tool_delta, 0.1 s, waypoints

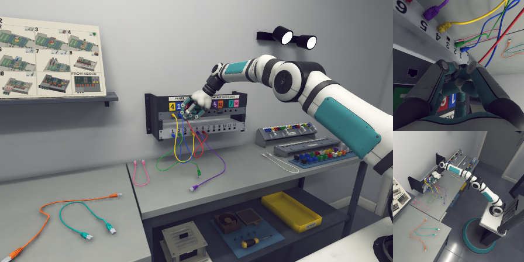R -37 207 936, -57 82 8, -72 -45 -53, 13, tips 0 4 135, -14 5 114, 8 18 142, -6 20 141, 21 7 89. Base. Camera 1308, 0 27 96, 100 -2 0

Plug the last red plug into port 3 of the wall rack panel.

R498500501501500501487t500515486i496502493m497486493r503485492l499499505 B500500500
